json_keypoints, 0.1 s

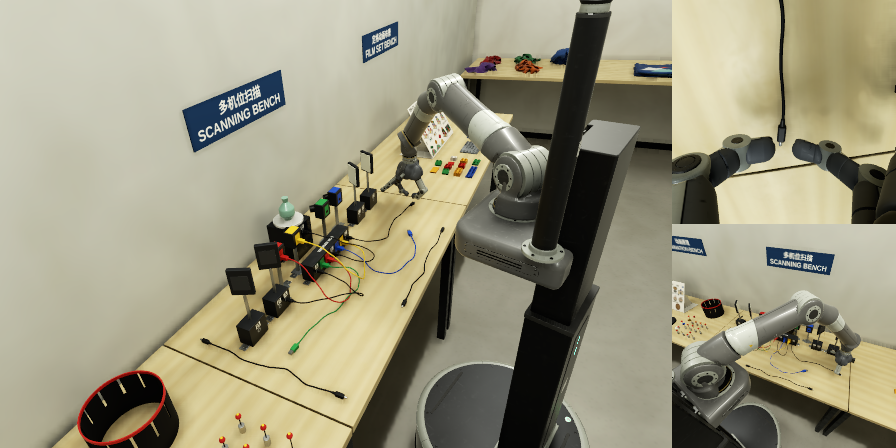R 643 -374 52, 3 -8 -100, 100 1 3, 17, tips 0 -21 158, 30 125 157, 0 19 160, -30 124 157. Base. Camera -272 1027 956, 60 -60 -52, -74 -67 -8
{"arm": {"points": [639.3, -364.2, 172.0, 624.4, -374.6, 52.0, 660.9, -374.1, 52.9], "thumb": [0.0, -21.2, 158.0], "index": [30.3, 124.8, 157.0], "middle": [0.0, 18.6, 160.3], "ring": [-30.3, 124.5, 156.8]}, "base": [0.0, 0.0, 0.000]}

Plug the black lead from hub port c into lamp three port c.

{"arm": {"points": [640.2, -359.3, 148.4, 625.1, -369.3, 28.4, 661.5, -369.9, 29.4], "thumb": [0.0, -21.4, 158.1], "index": [30.3, 124.8, 157.1], "middle": [0.0, 18.7, 160.3], "ring": [-30.3, 124.5, 157.4]}}
